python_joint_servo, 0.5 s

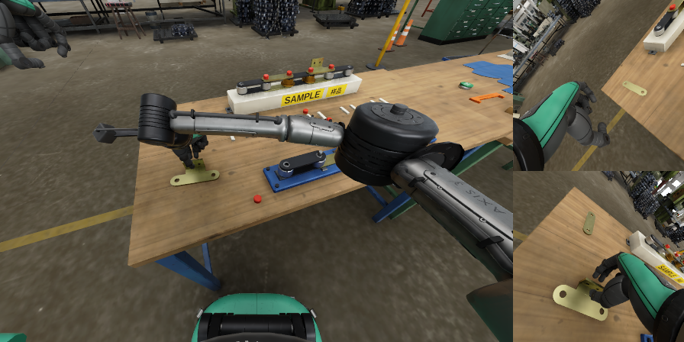R joints 93 -4 -87 85 45 -86 80, 492 182 40, 1 -1 -100, 99 15 1, 22, tips 15 28 124, 23 66 125, 6 65 125, -10 41 66, -22 39 59. L joints 111 74 -70 93 83 -84 17, 548 407 262, 0 0 -100, -100 1 0, 29, tips 17 -16 107, 17 -77 108, 6 -44 74, -10 -40 66, -21 -40 60. Torso joints 198. Base. Head 0 40. Camera 162 0 390, 64 0 -77, 0 -100 0
right.servo_j([1.621, -0.062, -1.525, 1.481, 0.793, -1.500, 1.397])
right.gripper.move(0.022)
right.move_thumb(0.015, 0.028, 0.124)
right.move_index(0.023, 0.066, 0.125)
right.move_middle(0.006, 0.065, 0.125)
right.move_ring(-0.010, 0.041, 0.066)
right.move_little(-0.022, 0.039, 0.059)
left.servo_j([1.936, 1.290, -1.223, 1.615, 1.445, -1.472, 0.304])
left.gripper.move(0.029)
left.move_thumb(0.017, -0.016, 0.107)
left.move_index(0.017, -0.077, 0.108)
left.move_middle(0.006, -0.044, 0.074)
left.move_ring(-0.010, -0.040, 0.066)
left.move_little(-0.021, -0.040, 0.060)
torso.move(0.198)
base.move(0.000, 0.000, 0.000)
head.move(0.002, 0.698)

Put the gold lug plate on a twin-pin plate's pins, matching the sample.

right.servo_j([1.601, -0.061, -1.543, 1.475, 0.776, -1.479, 1.403])
right.move_thumb(0.015, 0.030, 0.124)
right.move_index(0.023, 0.064, 0.125)
right.move_middle(0.006, 0.064, 0.125)
right.move_little(-0.021, 0.039, 0.059)
left.servo_j([1.934, 1.291, -1.225, 1.617, 1.444, -1.470, 0.304])
left.move_thumb(0.016, -0.016, 0.107)
